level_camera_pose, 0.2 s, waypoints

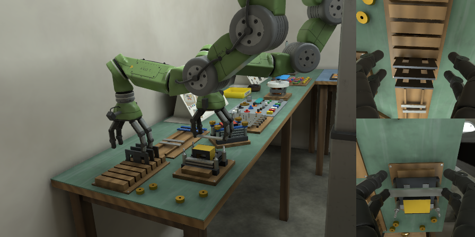R 91 360 1011, 0 100 0, 86 0 -50, 91, tips 18 -54 147, 18 54 147, -18 53 146, -18 -54 147. L -180 364 970, 1 100 -1, -87 1 49, 105, tips 18 61 147, 18 -60 147, -18 -61 147, -18 61 147. Base. Camera 464, -2 28 96, 100 7 0
R523590503500600500586500450091t500500500i500500500m500500500r500500500 L455591493501600499413501549105t500500500i500500500m500500500r500500500 B500500500

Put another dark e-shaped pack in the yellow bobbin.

R523590503501600500587500450091m500490500r500511501 L455591493501600500413501549106r500499501
